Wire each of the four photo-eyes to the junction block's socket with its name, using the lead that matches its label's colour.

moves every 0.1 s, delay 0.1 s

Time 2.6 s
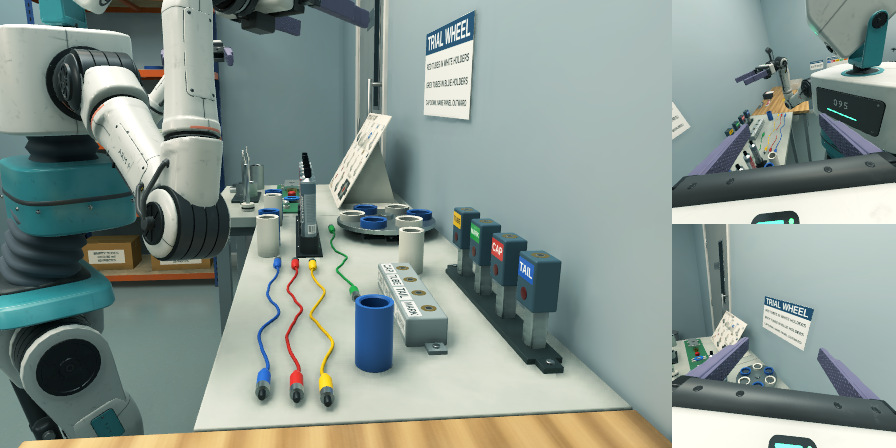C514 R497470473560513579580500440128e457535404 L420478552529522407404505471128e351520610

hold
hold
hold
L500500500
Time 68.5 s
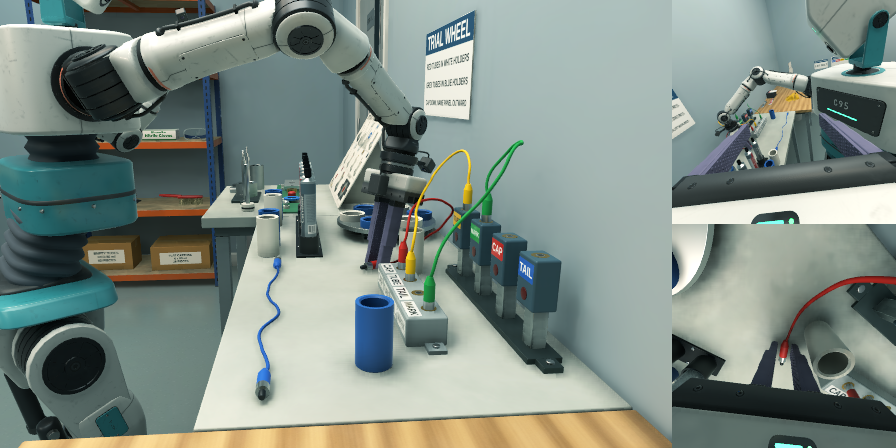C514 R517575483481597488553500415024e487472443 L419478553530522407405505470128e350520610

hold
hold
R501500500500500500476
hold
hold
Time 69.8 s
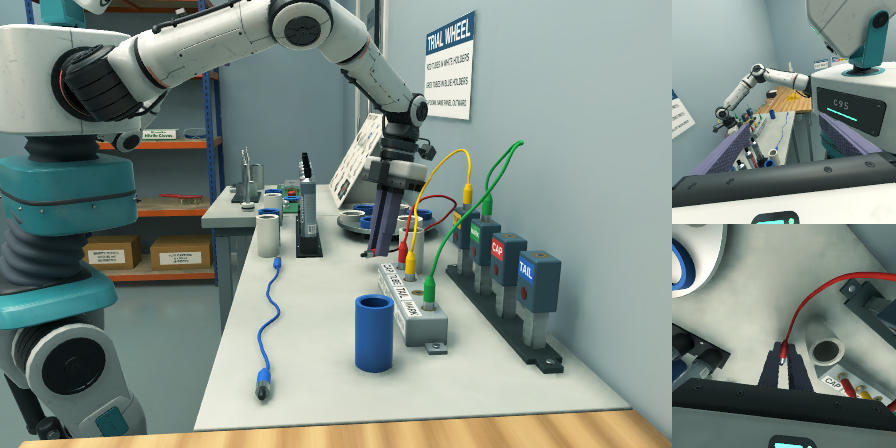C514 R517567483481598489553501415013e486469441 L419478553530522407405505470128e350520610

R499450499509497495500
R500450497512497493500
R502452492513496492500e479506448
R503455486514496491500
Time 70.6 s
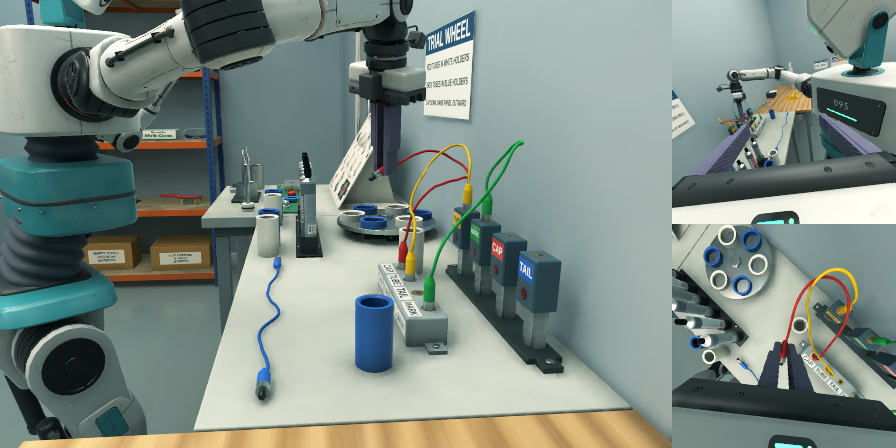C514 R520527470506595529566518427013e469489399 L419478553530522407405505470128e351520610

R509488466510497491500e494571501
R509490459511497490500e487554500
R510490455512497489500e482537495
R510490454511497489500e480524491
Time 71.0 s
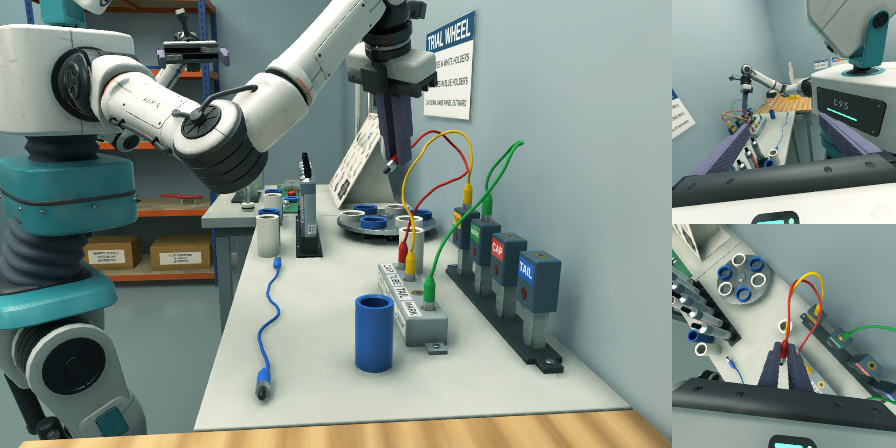C514 R524522456517588545572520434013e466512399 L419478553530522407405505470128e350520610

R510491454511497489500e479516489
R510490455512498488500e478511488
R510490454512498487500e478507487
R510490454511498487500e480501486
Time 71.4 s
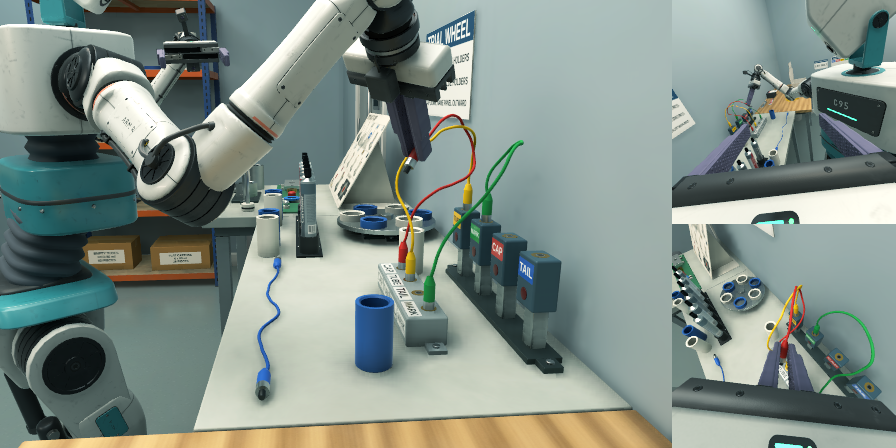C514 R529517434531571563579518441013e455522393 L419478553530522407405505470128e350520610

R510490455511498487500e483498488
R510490456511498487500e486495490
R510491456511499486500e491495493
R511492456511499486500
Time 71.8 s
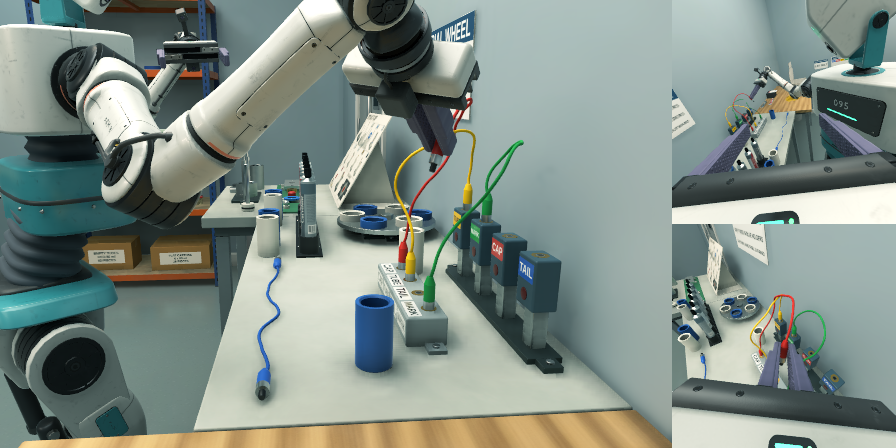C514 R533513414541551576584511447013e449520389 L419478553530522407405505470128e350520610

R517497462511500486500
R526505474511500486500
R531513493509500488500
R531519517506501491500
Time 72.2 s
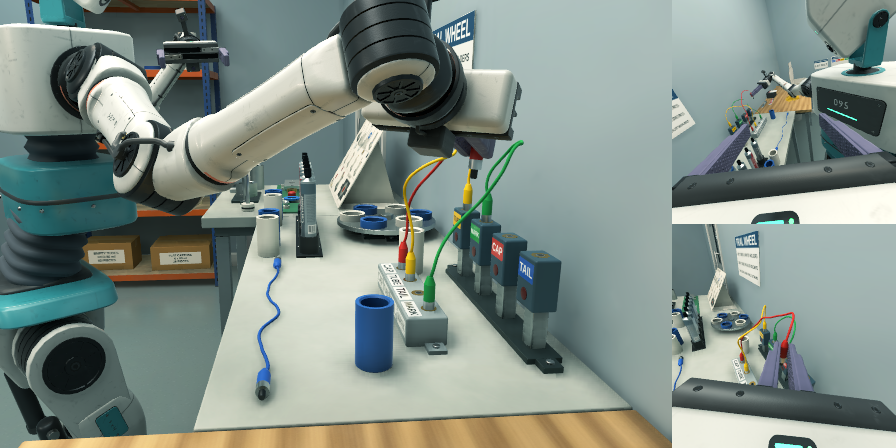C514 R543515402548528583586503449013e454517391 L419478553530522407405505470128e350520610

R529522533504501494500
R526524539
R523525538
R519525533
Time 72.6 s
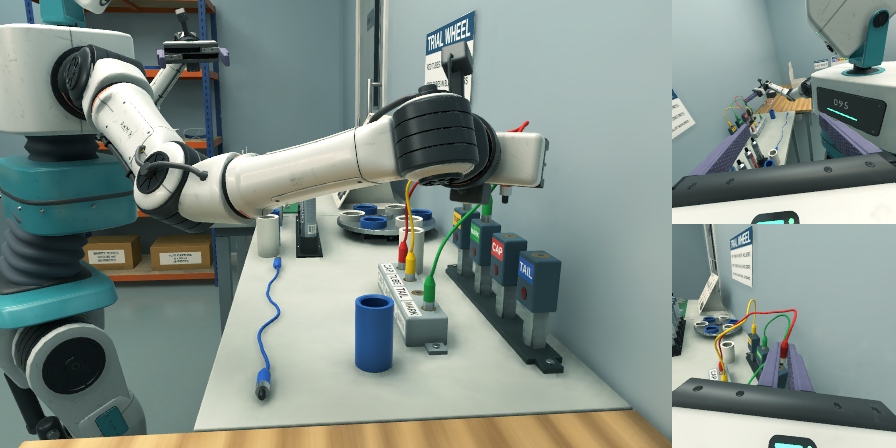C514 R555525417550522583586500448013e456525396 L419478553530522407405505470128e350520610

R513522524
R507517513
R502511506
R500505502
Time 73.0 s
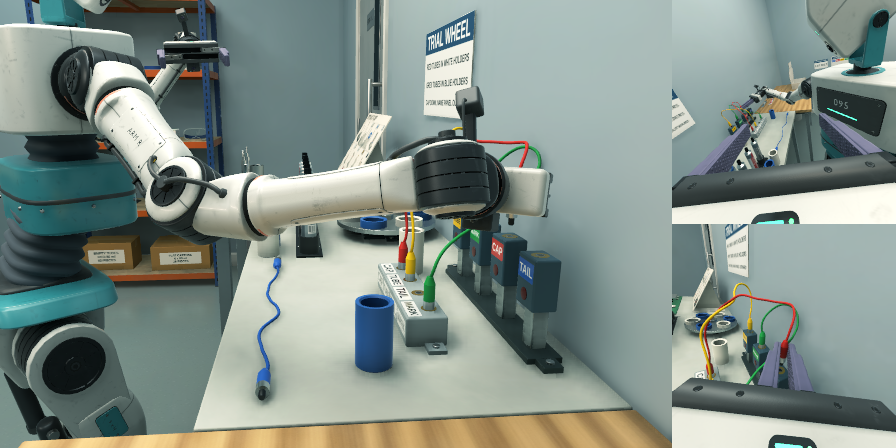C514 R559532424550523583586500448013e457528399 L419478553530522407405505470128e350520610

hold
hold
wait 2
R500503500
R500507500
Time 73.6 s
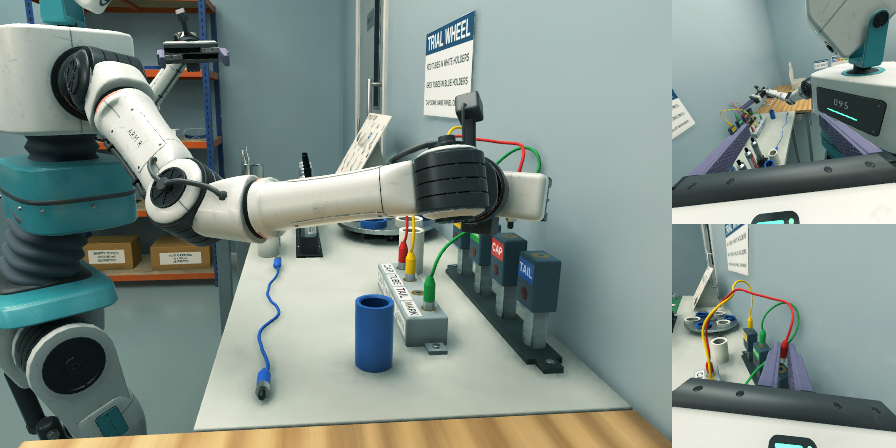C514 R559533424550523583586500448013e457528399 L419478553530522407405505470128e350520610

R501508500501500500500
R501508500
R500509501
R500510500
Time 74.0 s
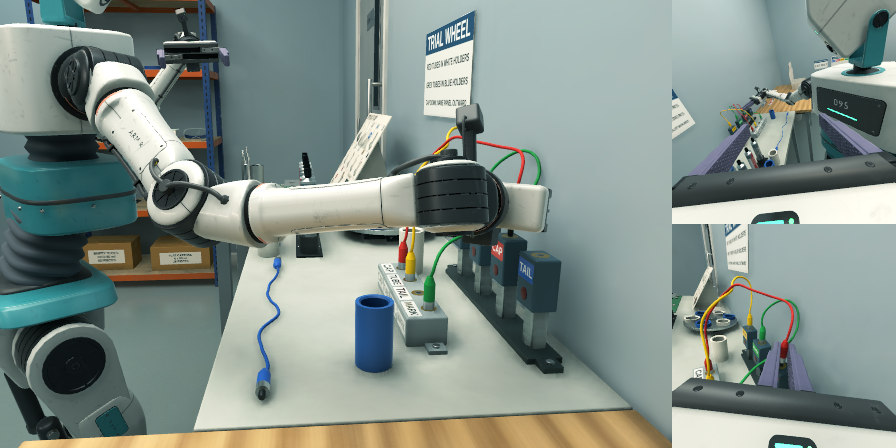C514 R559536424550522584586500449013e457529400 L419478553530522407405505470128e350520610

R500514501498500501500
R501519501497500502500
R501522501496500503500
R501525501496500504500
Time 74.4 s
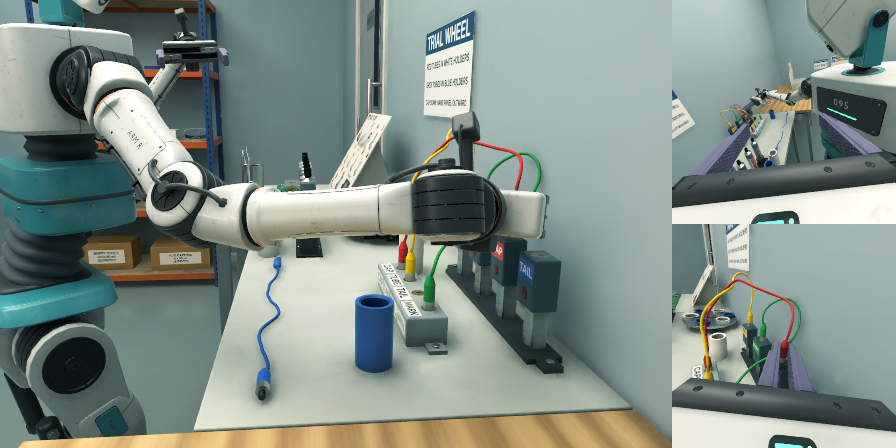C514 R558538424551522584586499448013e457529400 L418478553530522407405505470128e350520610

R501522501
R501521501
R501515501498500503500
R501509501499500503500
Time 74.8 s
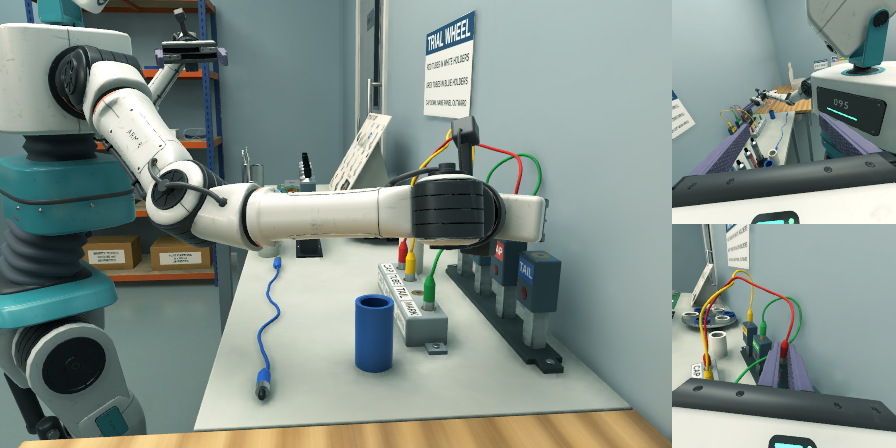C514 R558539424551522583586499448013e457530400 L418478553530522407405505470128e350520610

R501504501499500502500
R500500501500500501500
R500499501
hold
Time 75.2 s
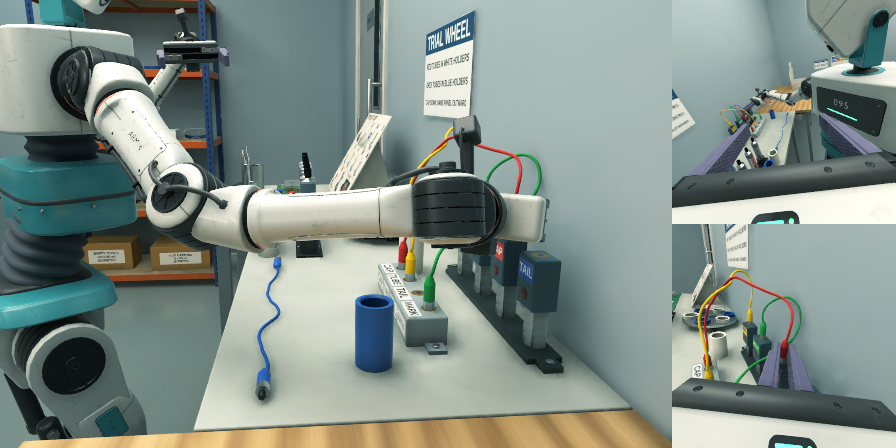C514 R559539424550522584586500448013e457530400 L419478553530522407405505470128e350520610

hold
R500499501500500500517
hold
hold
hold
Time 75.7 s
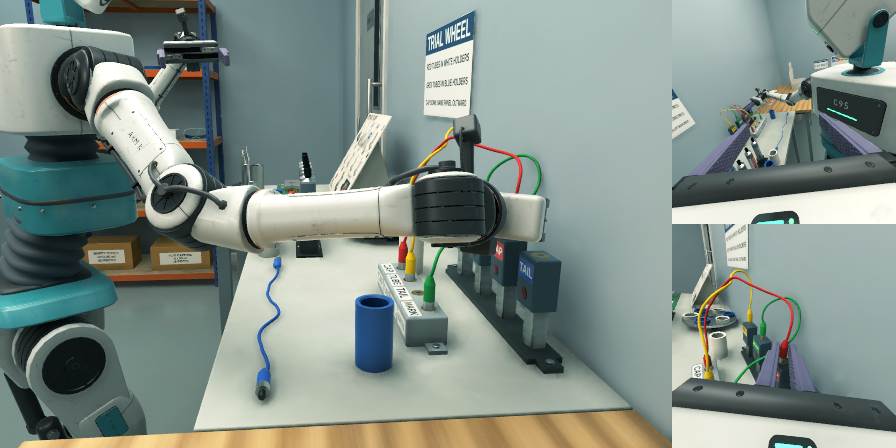C514 R559538424550522583586500448030e457530400 L419478553530522407405505470128e350520610

R497497494
R491492484
R484487473
R478484465
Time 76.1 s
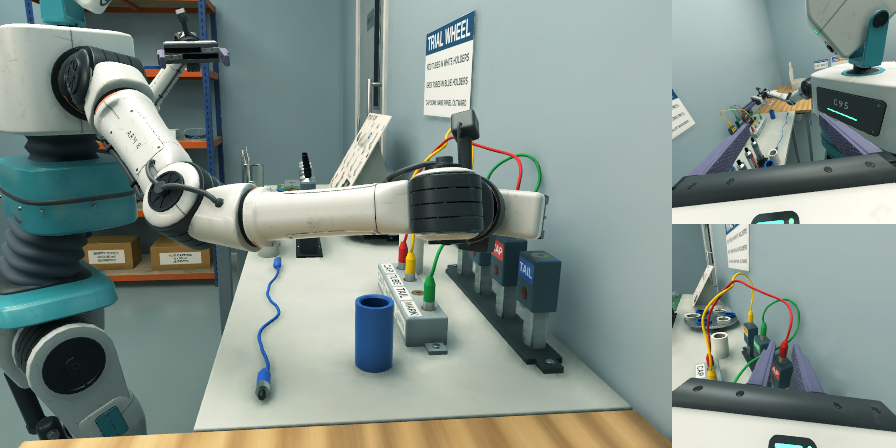C514 R557537421551522583586500448030e456529399 L419478553530522407405505470128e350520610

R475482461
R474481459498500500500
R473484463494499500500e493484487
R473490469487499501500e490487487
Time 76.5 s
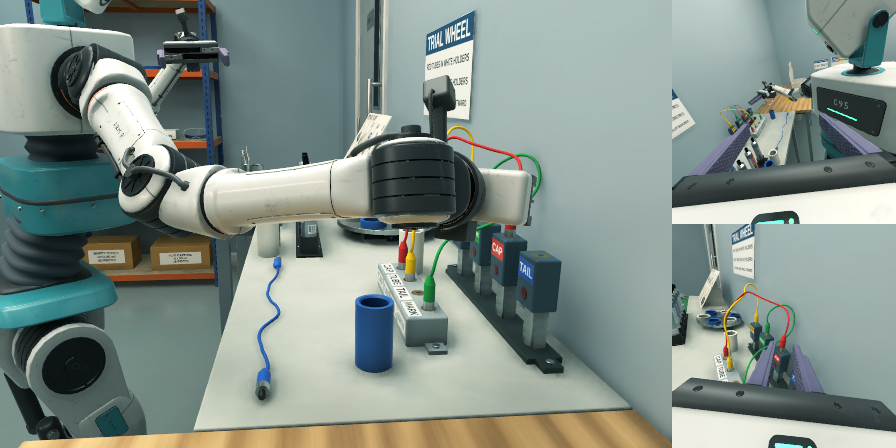C514 R546529404551523583585499448030e452523392 L419478553530522407405505470128e350520610

R475495476483499502500
R476499481482499502500
R477503485482499502500
R477505488482498503500
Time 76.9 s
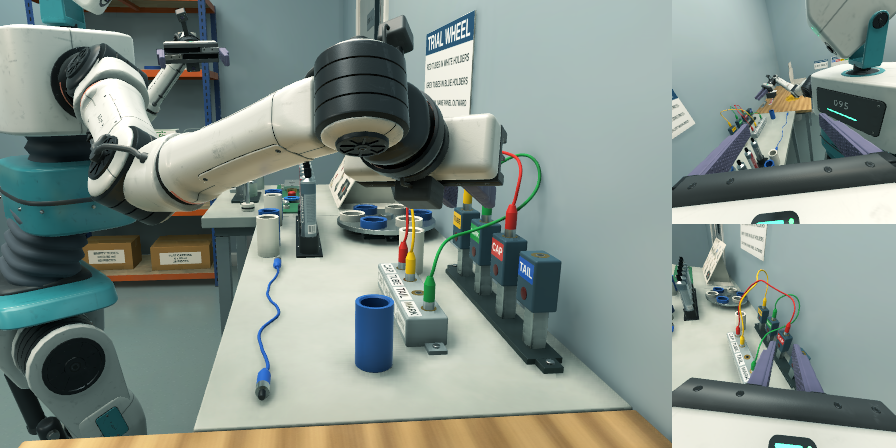C514 R534526392549545575586488451030e444519386 L419478553530522407405505470128e350520610

R475507490482497503500
R475509492483497503500
R475511495483497503500
R476512497483496504500
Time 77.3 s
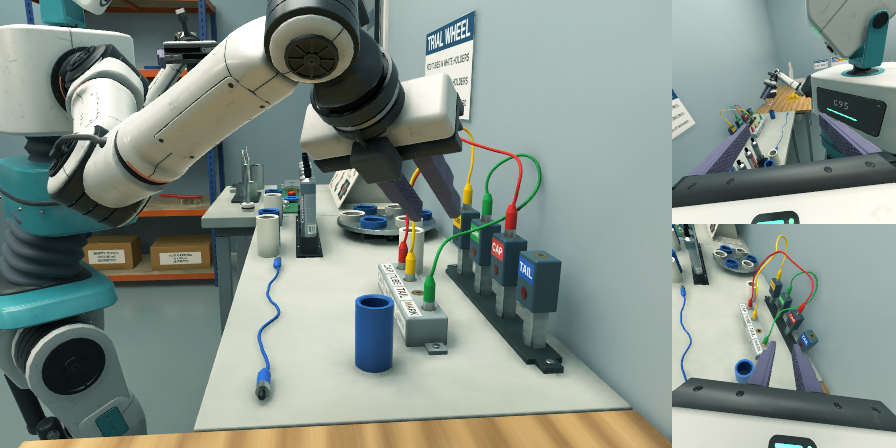C514 R523530387544566561589479458030e436519383 L419478553530522407405505470128e350520610

R476513497483496504500
R476514498483496504500
R476514499483495505500
R476514499484495506500
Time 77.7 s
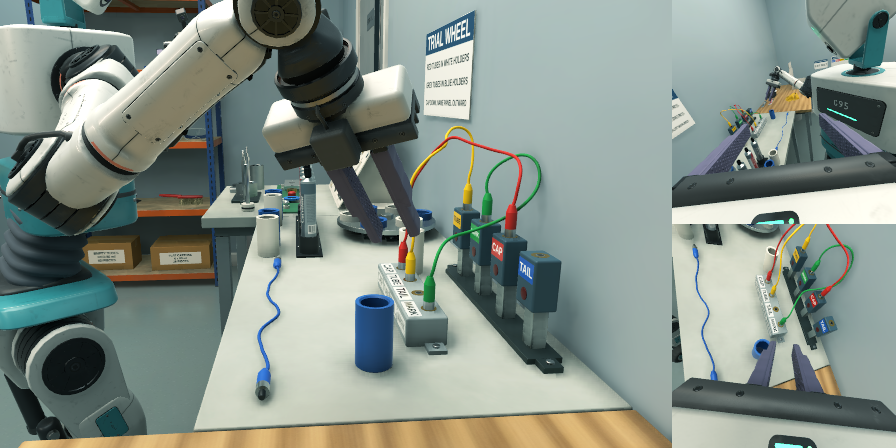C514 R513535386538581545591475468030e429520381 L419478553530522407405505470128e350520610

R476514499484495506500
R476514498484494506500
R477514498484494506500
R477514499485494507500
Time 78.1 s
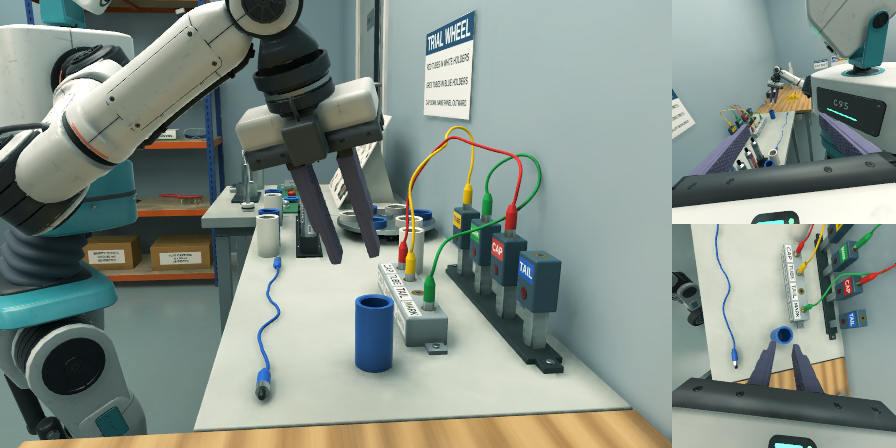C514 R501542385527594523596477484030e420519379 L419478553530522407405505470128e350520610

R476514499485494507500
R476514498485494508500
R477515498485495508500e491496499
R478516498485495508500
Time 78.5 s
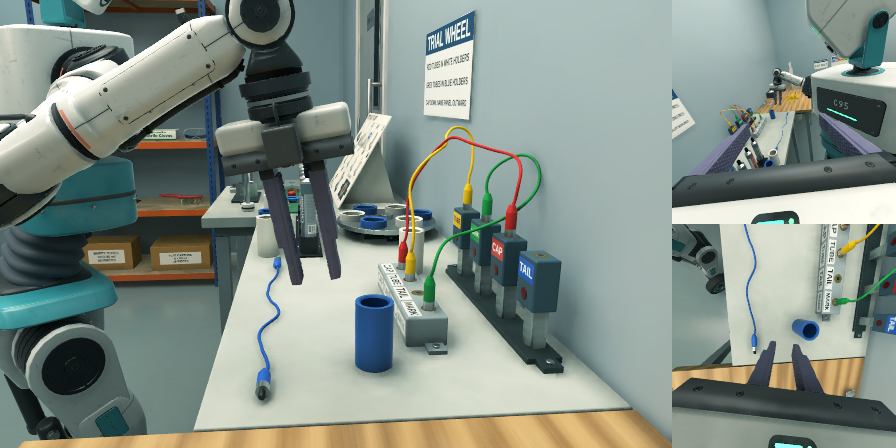C514 R491548385515599501599485498030e414517378 L419478553530522407405505470128e350520610

R477520498486494509500
R475526498487494509500
R480528497491496507500e488507502
R489526497496498503500e492520507
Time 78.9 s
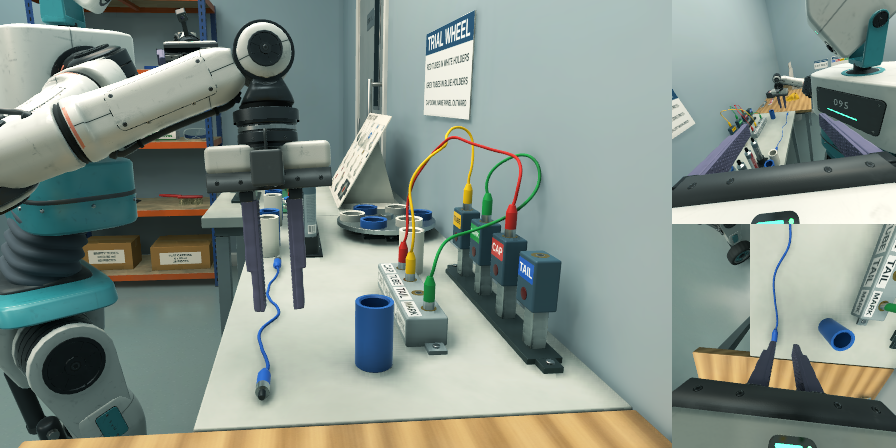C514 R480558384503598480600498508030e409517378 L419478553530522407405505470128e350520610

R496519498e496518507
hold
hold
hold
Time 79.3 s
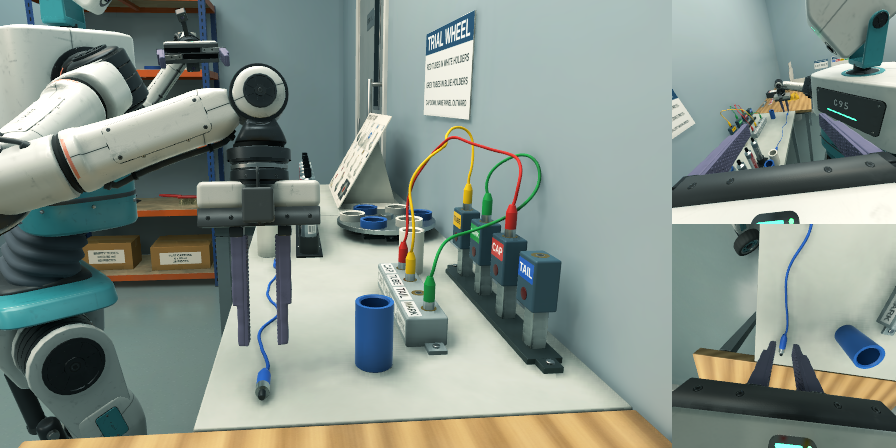C514 R479564383502598479600500509030e408521380 L419478553530522407405505470128e350520610

R500500500
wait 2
R500513497499501501500
R500526494
R500526494500501500500
